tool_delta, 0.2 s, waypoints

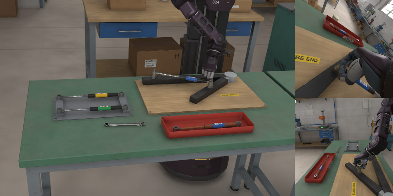R 357 777 1624, 0 100 0, -30 0 -95, 3, tips 15 26 90, 16 47 92, 5 36 59, -8 34 53, -17 33 48. Base. Camera 843, 3 48 88, 100 -6 0

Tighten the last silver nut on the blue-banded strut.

R501500500500500500497t502517491i503482487m500500498r500500498l501500498 B500500500
